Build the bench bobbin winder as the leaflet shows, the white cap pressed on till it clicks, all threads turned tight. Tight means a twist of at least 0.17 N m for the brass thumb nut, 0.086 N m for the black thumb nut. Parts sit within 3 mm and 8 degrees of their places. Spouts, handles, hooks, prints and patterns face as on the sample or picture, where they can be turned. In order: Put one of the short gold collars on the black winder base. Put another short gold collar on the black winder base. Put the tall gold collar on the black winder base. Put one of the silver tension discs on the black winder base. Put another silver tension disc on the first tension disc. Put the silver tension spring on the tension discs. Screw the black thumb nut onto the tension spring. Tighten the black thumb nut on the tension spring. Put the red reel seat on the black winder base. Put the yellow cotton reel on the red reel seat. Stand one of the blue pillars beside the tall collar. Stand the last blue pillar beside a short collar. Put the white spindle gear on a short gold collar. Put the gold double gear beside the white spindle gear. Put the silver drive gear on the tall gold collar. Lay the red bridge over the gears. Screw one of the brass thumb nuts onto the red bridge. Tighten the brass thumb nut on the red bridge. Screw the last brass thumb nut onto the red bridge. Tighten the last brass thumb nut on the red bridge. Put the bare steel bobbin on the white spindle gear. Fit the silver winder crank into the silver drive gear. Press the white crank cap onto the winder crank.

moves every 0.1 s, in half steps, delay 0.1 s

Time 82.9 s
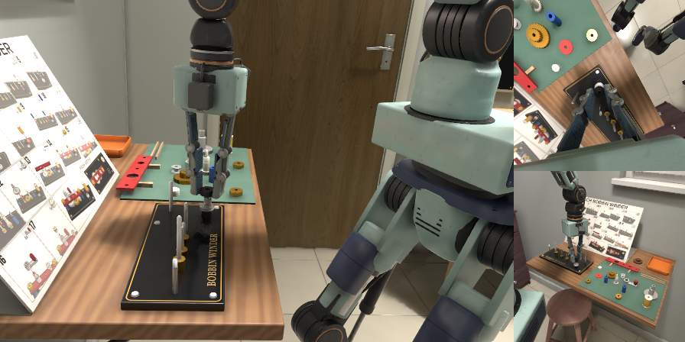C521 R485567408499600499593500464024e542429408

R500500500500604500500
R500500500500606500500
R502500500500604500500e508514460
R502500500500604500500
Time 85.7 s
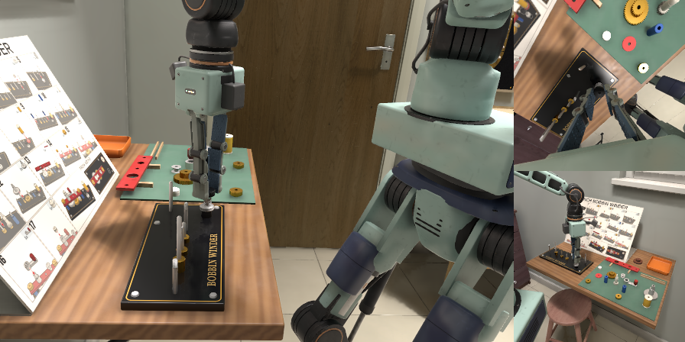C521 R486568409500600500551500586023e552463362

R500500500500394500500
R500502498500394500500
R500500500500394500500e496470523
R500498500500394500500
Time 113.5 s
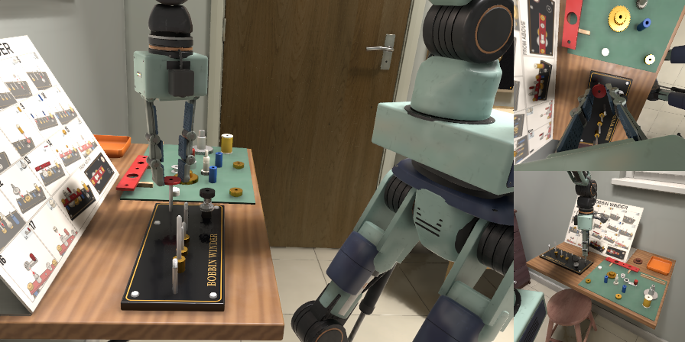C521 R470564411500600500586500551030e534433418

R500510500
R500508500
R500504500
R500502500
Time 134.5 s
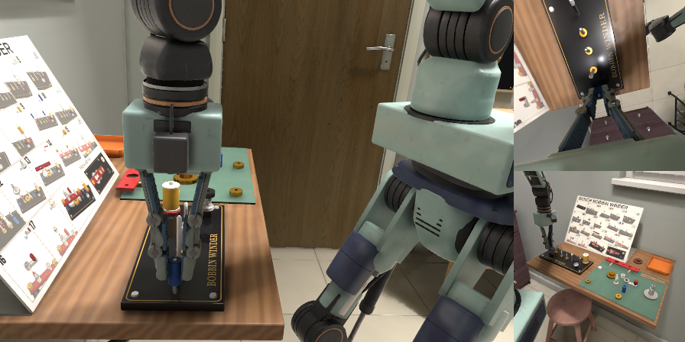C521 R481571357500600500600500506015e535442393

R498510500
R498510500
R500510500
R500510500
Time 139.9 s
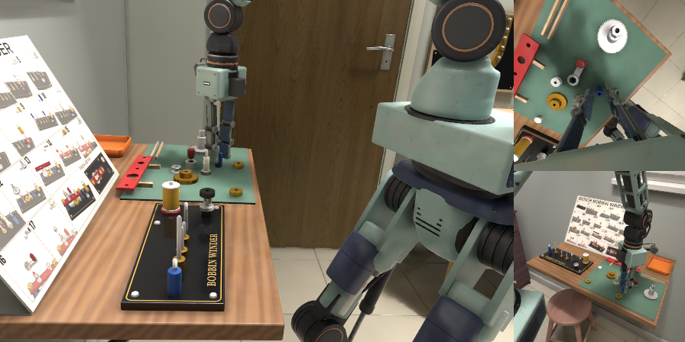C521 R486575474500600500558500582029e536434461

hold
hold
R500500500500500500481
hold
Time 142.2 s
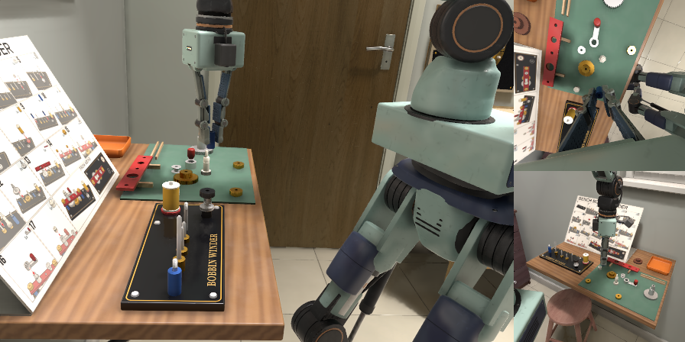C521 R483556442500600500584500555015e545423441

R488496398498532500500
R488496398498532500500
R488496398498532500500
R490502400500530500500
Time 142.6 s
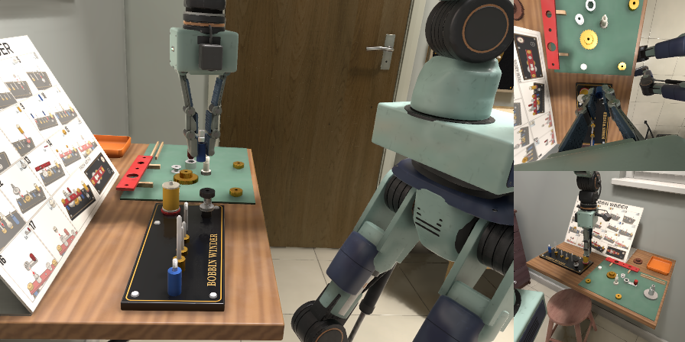C521 R481555420500600500594500534015e543424431

R492510410500528500500
R491520426498524500500
R493526446498518500500
R496524470498512502500
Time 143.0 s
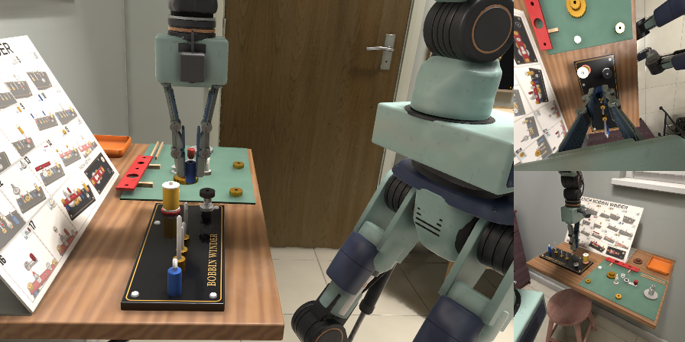C521 R479557400500600501599500513015e540427421

R498518488500508502500
R500510498
hold
hold
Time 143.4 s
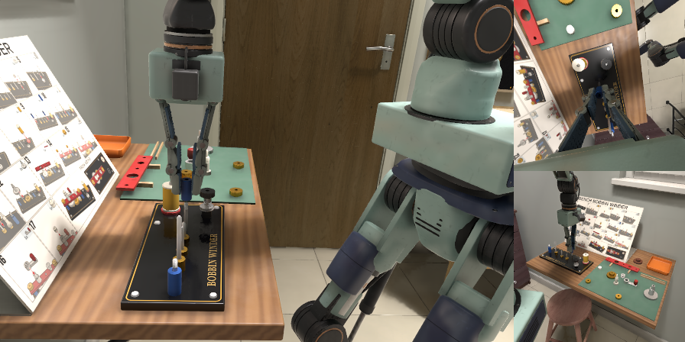C521 R479561395499600500600500506015e538430418

hold
hold
R500502500
R500506500498502500500
R500508500
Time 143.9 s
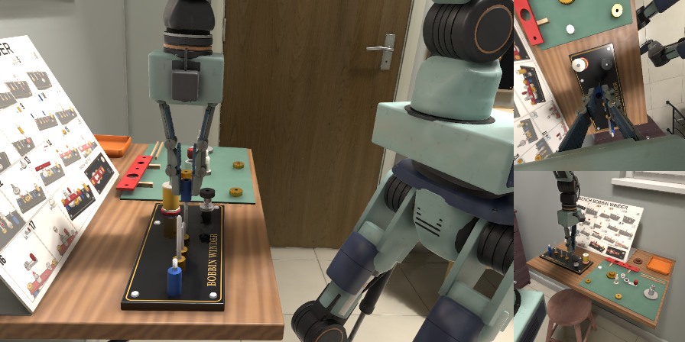C521 R478562396499600500600501506015e537430418

R500510500500500500500
R500510500
R500510500
R500510500
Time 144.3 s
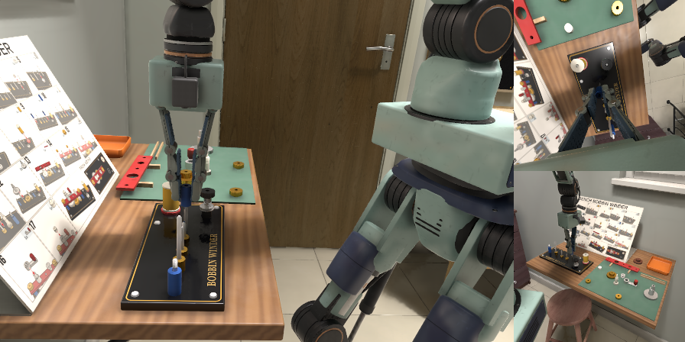C521 R479564396499600500600501506015e536431418

R500510500
R500510500
R500510502
R500500500
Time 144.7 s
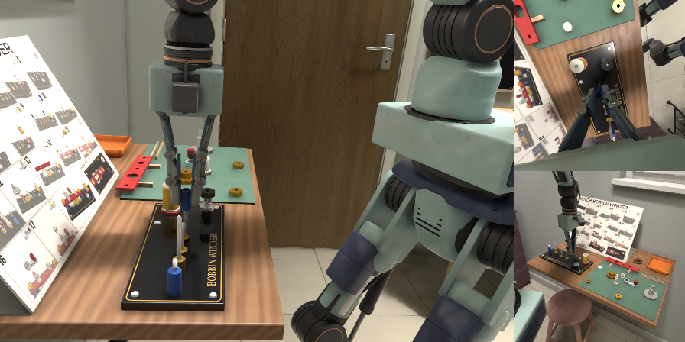C521 R478565396499600500600501506015e535431417

hold
hold
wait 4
R502502498
hold
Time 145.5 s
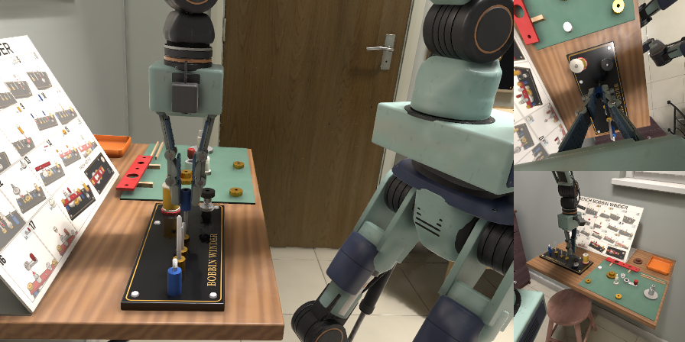C521 R478565395499600500600501506015e535431417

R504502499
R504502501
R501502504
R499500504500500498500
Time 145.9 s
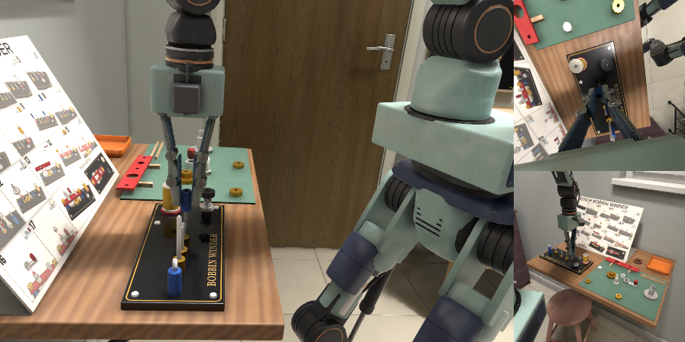C521 R479566396499600500600501506015e536431417

R496500503
R496500499
R498500498
R502502500
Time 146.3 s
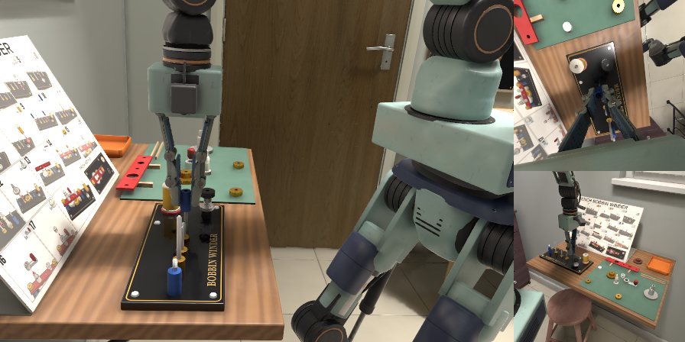C521 R478566396500600500600500506015e535432418

R502506500
R500510500
R500512500
R500510500
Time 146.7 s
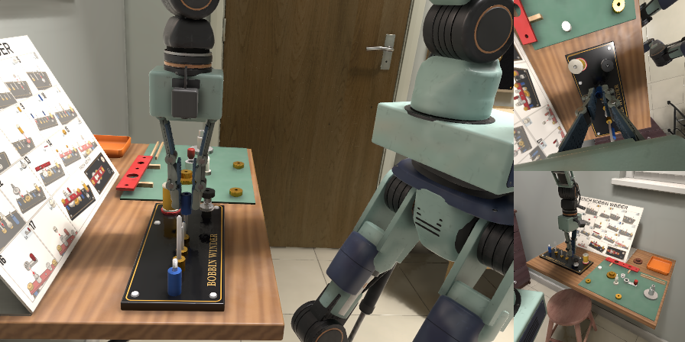C521 R479567396500600500600500506015e534432417

R500510500
R500510500
R500510500
R500512500
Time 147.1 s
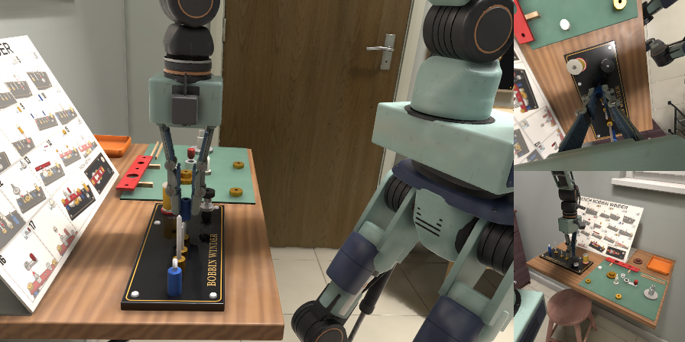C521 R478570396500600500600500506015e533433417

R500512500
R500510500
R500510500
R500510500
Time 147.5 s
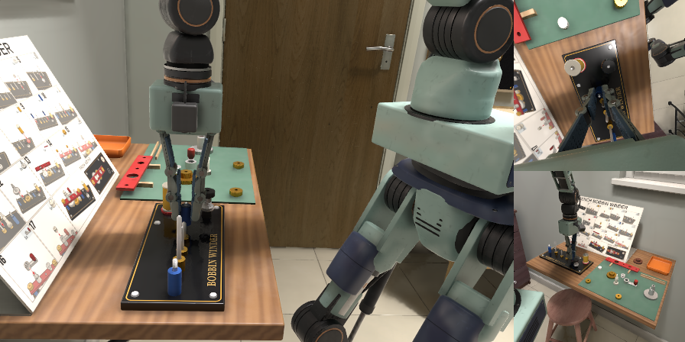C521 R479572396500600500600500506015e532435416

R500510500
R500510500
hold
hold
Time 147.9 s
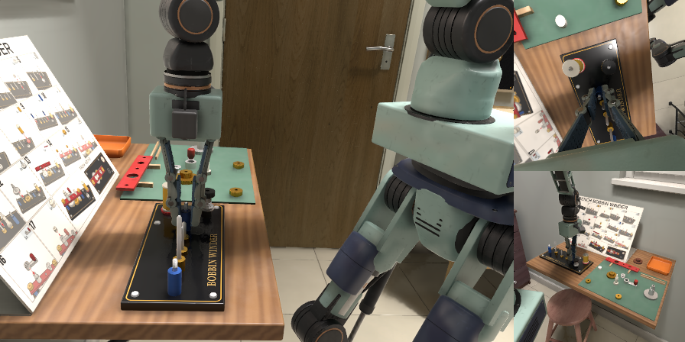C521 R479574396500600500600500506015e530436416

hold
R500500500500500500511
hold
hold
hold
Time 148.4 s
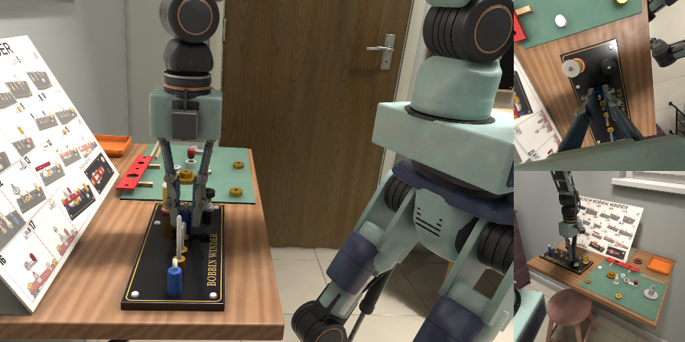C521 R479574396500600500600500506022e530436416

R500496500
R500486500
R500472500
R500452500
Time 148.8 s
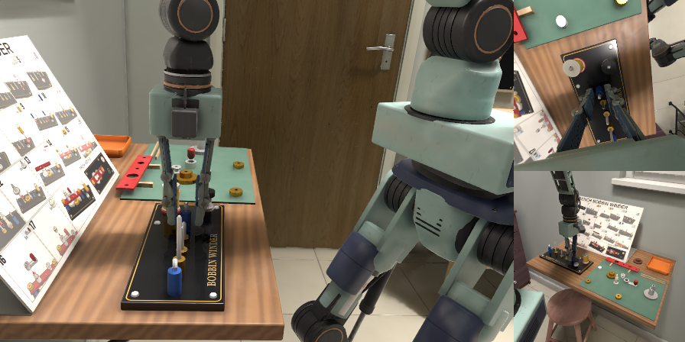C521 R478573396500600500600500506026e531435416

R501442506
R503446524
R501456547
R502468573
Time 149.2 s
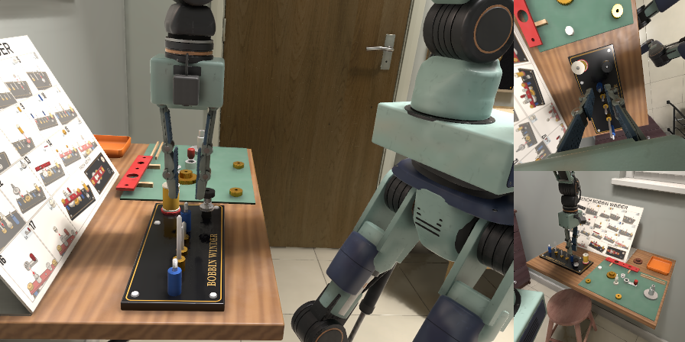C521 R479562398499600500600501506026e537429419

R504480593
R504488601
R504494601
R502496602
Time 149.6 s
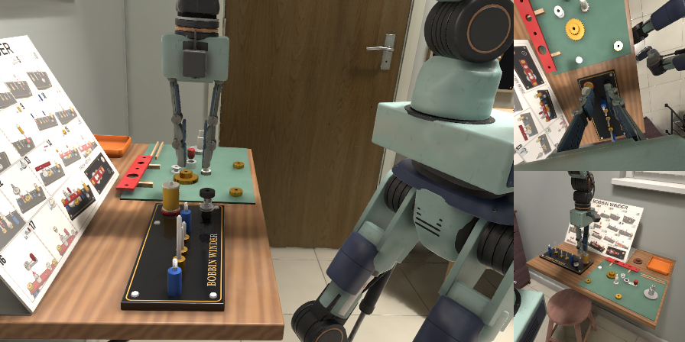C521 R479557417499600500600501506026e542425428

R504498601
R504500601
R504500599
R503506597
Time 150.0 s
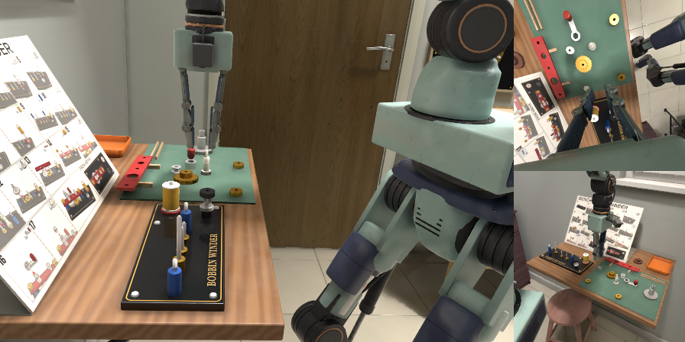C521 R480556439499600500600501506026e543424438

R504514589
R502522569
R502526549
R501524524
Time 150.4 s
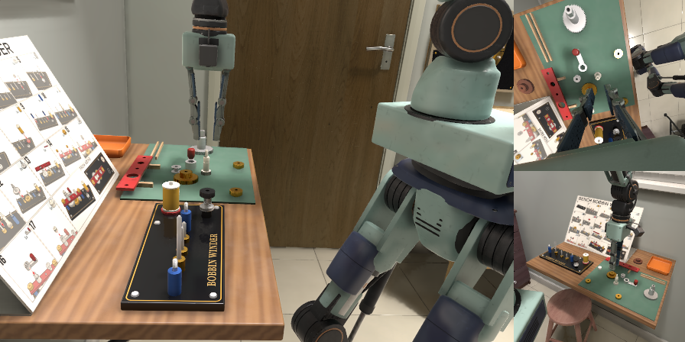C521 R480559458500600500600500506026e541426446

R500518510
hold
R500502500
hold
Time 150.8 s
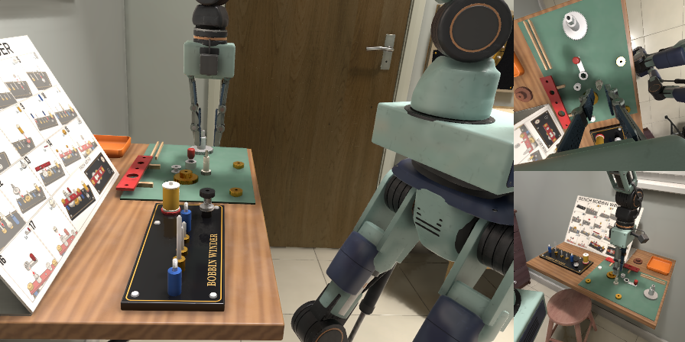C521 R480563462500600500600500506026e539428448

hold
R500510500
R500518500
R500526498
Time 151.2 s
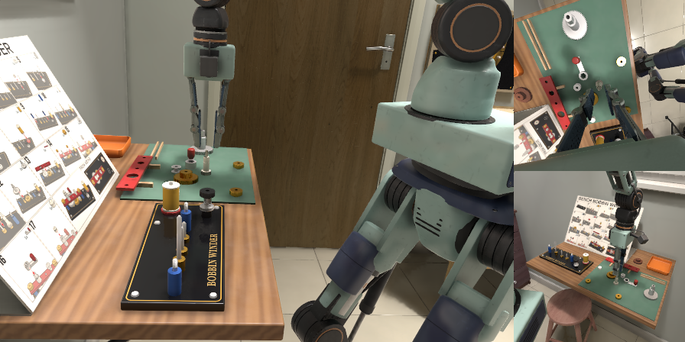C521 R480564462500600500600500506026e538429448

R500530498
R500534500
R500534502
R500528500
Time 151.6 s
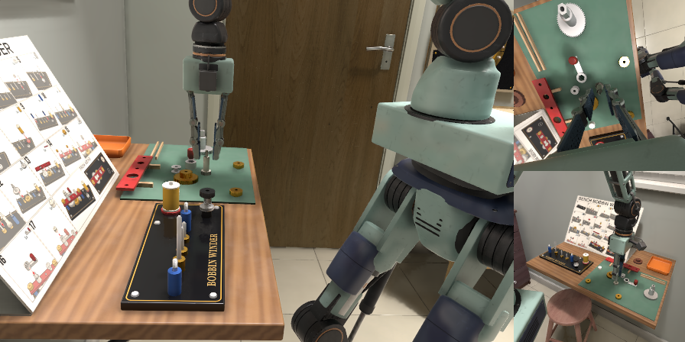C521 R480571461500600500600500506026e534432449

R500520500
R500512500
hold
hold
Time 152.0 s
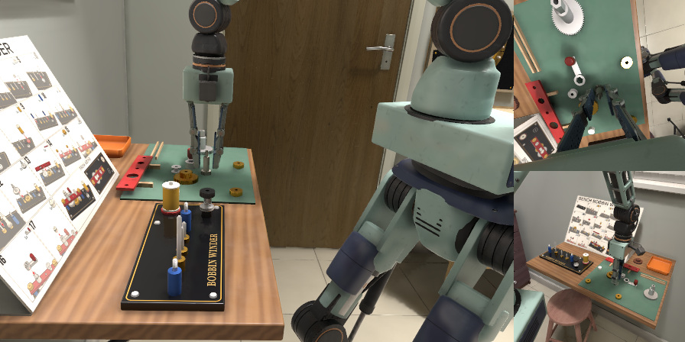C521 R480575461500600500600500506026e531434450

hold
R500498500500500500483
hold
R500500500
hold
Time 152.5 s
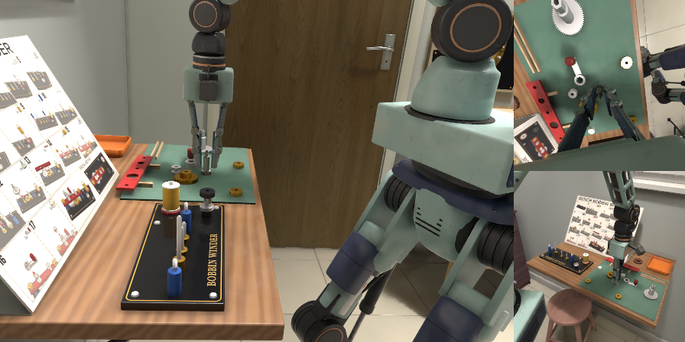C521 R480575461500600500600500506015e532434450

hold
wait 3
R500488500
R500472498
R500448488
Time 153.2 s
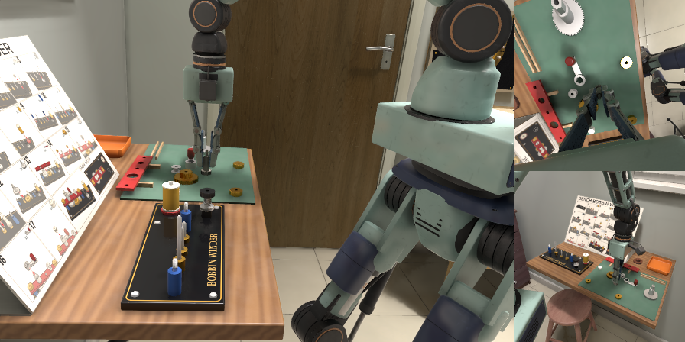C521 R480574461500600500600500506012e532434449

R501430475
R500428451
R498440427
R496462411
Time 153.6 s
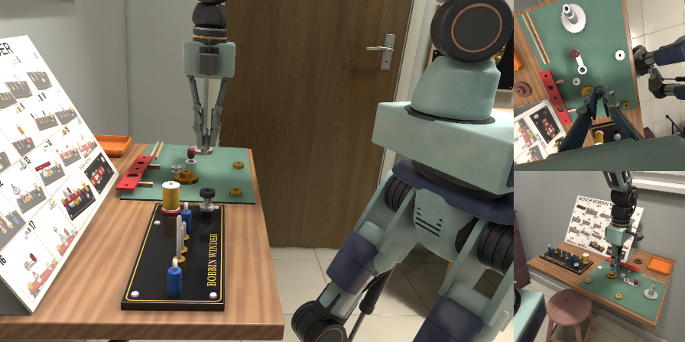C521 R480560456499600500600501506012e541426445

R496480399
R497492394
R497498394e499500453
R497500394
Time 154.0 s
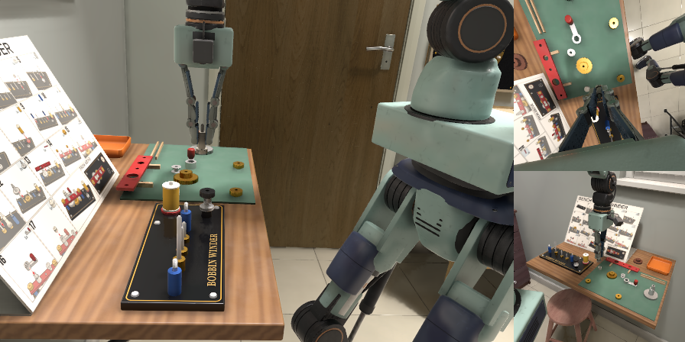C521 R480554434500600500600500506012e544424436

R497500394
R497500394
R498504398
R496510399
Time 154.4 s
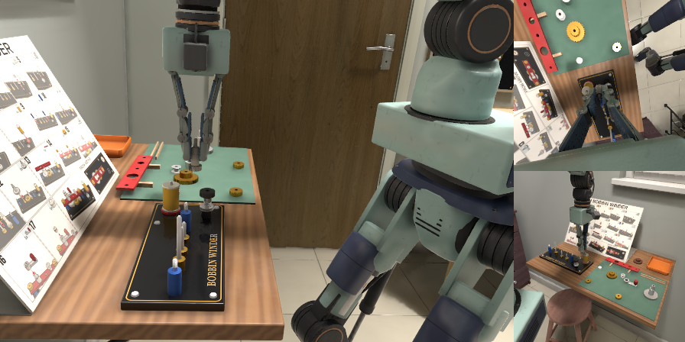C521 R480554411500600500600500506012e543425426

R497518405
R497526423
R497532445
R498530472
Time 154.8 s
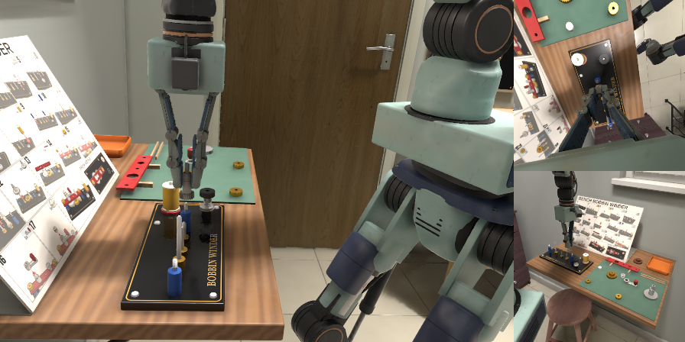C521 R479558391500600501600500506012e539429417

R500522490
R502512500
hold
R500500500
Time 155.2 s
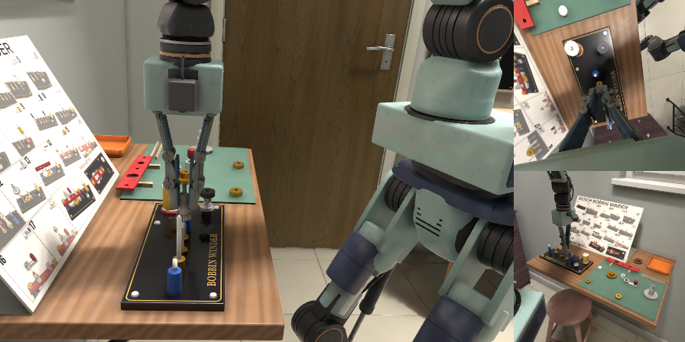C521 R479563387500600500600500506012e536432414

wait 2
R500502500
hold
R498506500
R500510500
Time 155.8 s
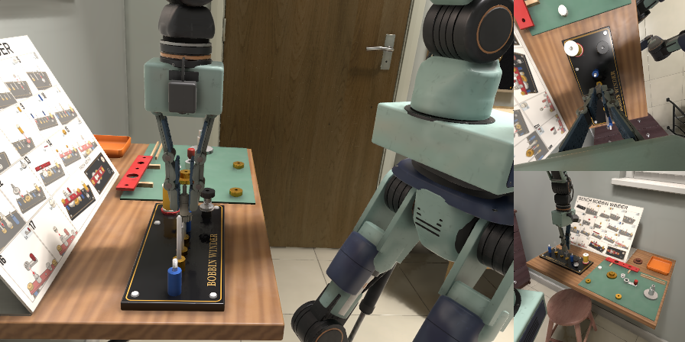C521 R479563387500600500600500506012e536432414

R500512500
R500510500
R500510500
R500510500
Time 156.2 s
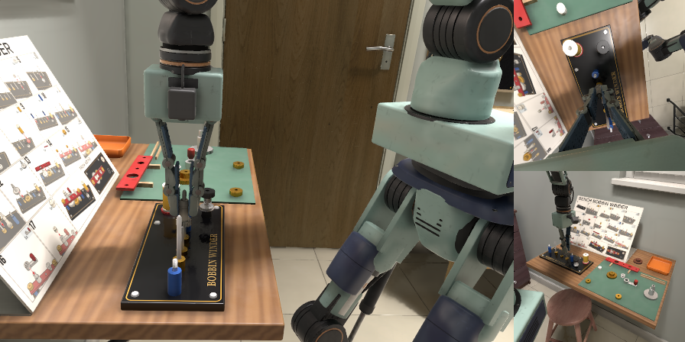C521 R479566387500600500600500506012e535433414

R500510500
R500510500
R500512500
R500510500
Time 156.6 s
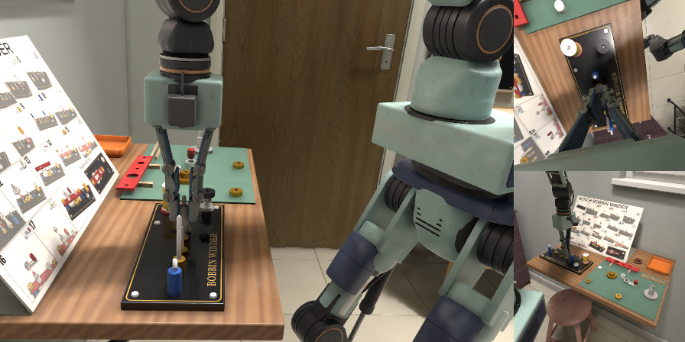C521 R479568387500600500600500506012e534434413

R500510500
R500510500
hold
hold
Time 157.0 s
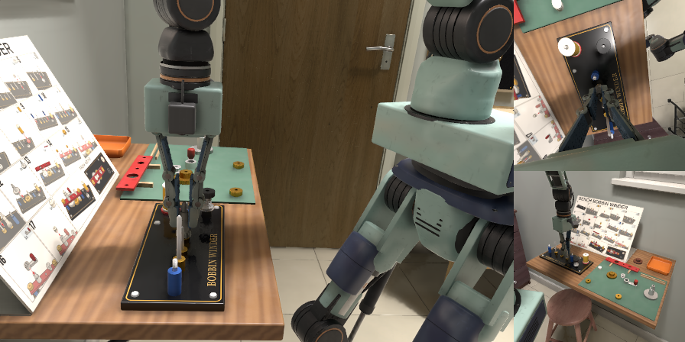C521 R479570387500600500600500506012e532435413

hold
R500500500500500500524
hold
hold
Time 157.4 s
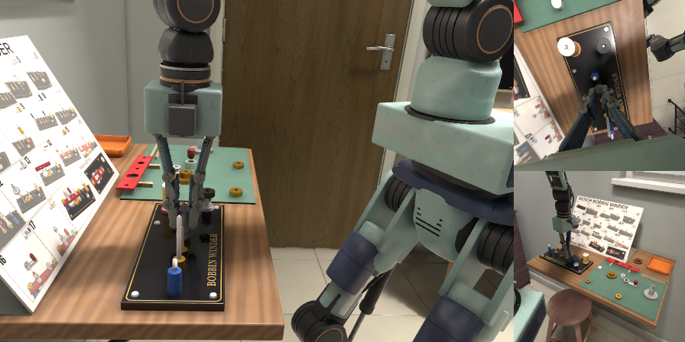C521 R479570387500600500600500506014e532435413

hold
hold
hold
R500494500
R500482500
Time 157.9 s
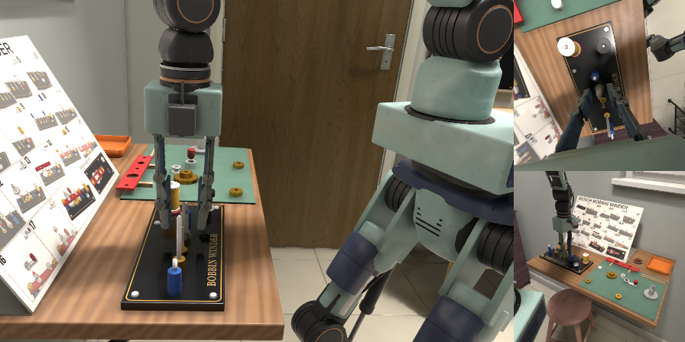C521 R479570387500600500600500506036e532435413

R500466500
R500450500
R498446511
R496454529
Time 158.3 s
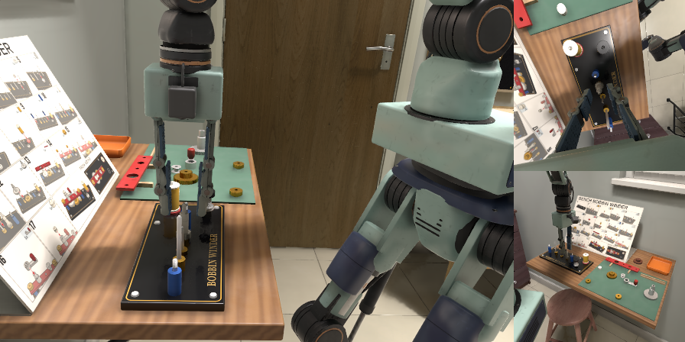C521 R479563387500600500600500506036e536432414

R495472554
R491488579
R489500596
R488510602
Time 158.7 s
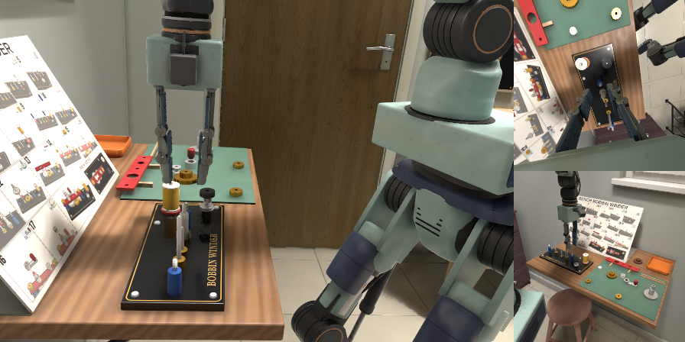C521 R478556398499600500600501506036e539428421

R488514600
R489516598
R489516600
R489518600
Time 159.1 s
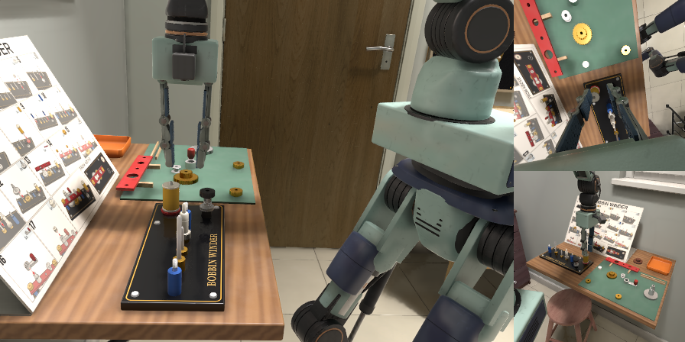C521 R475559420500600500600500506036e537428430

R489520596
R488526592
R489532580
R492534561
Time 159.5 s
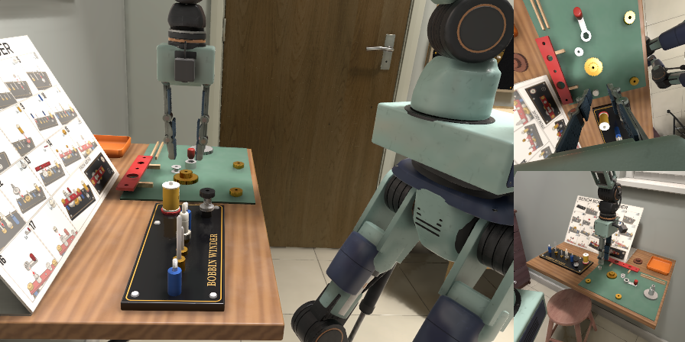C521 R472564441500600500600500506036e534431440

R497532535
R499526516
R499516506
hold
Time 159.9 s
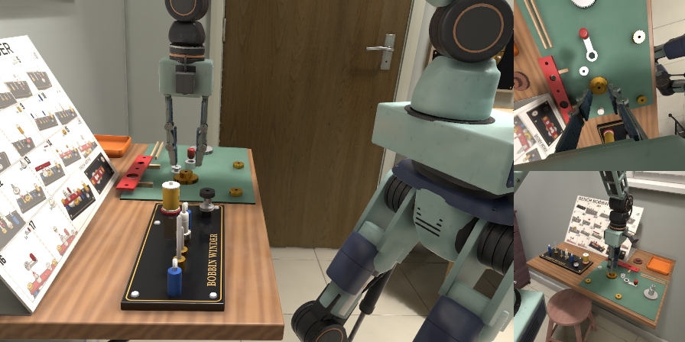C521 R471571451500600500600500506036e530435445

hold
hold
R500514500
R502528500e485514495
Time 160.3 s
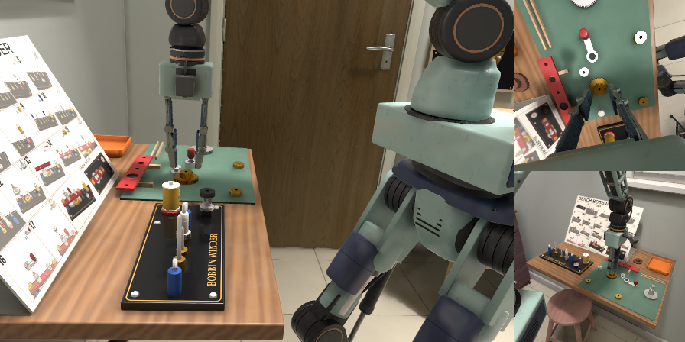C521 R471571451500600500600500506036e529435445

R500528498
R500518498
hold
hold
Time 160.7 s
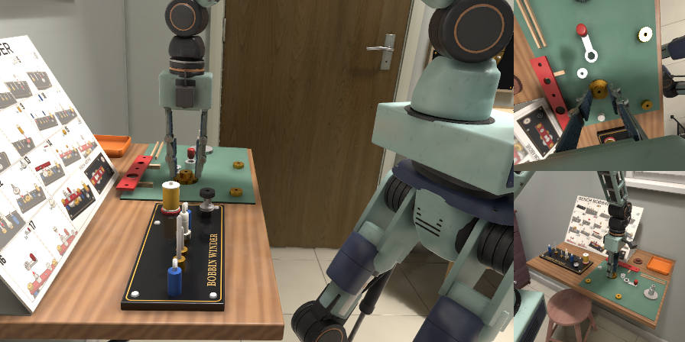C521 R471576451500600500600500506036e526438444

hold
R500500500500500500482
hold
hold
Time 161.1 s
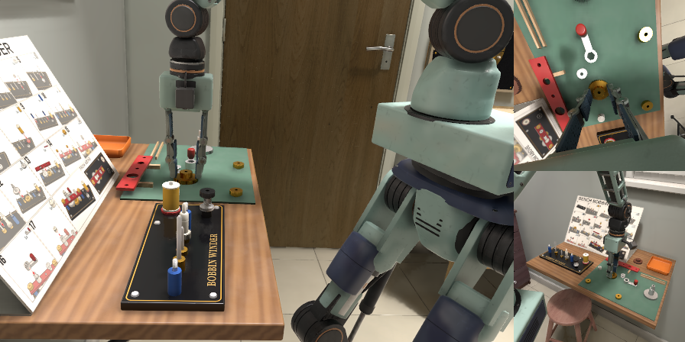C521 R471577451500600500600500506034e526438444

hold
hold
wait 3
R500486500
R500470498
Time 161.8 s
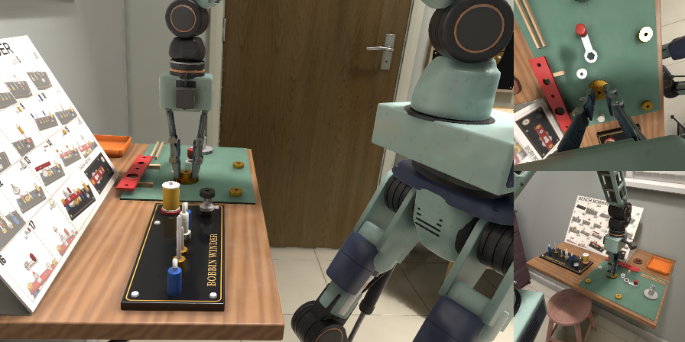C521 R471577451500600500600500506023e526438444

R500444492
R502424481
R506418458
R507426435
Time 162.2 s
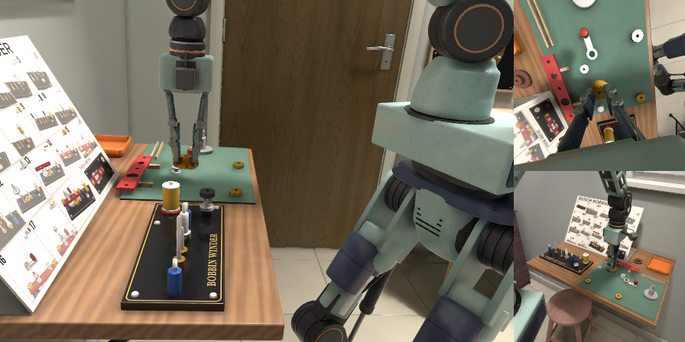C521 R471566449499600500600501506023e532432443

R509448414
R511470402
R512486398
R512496396
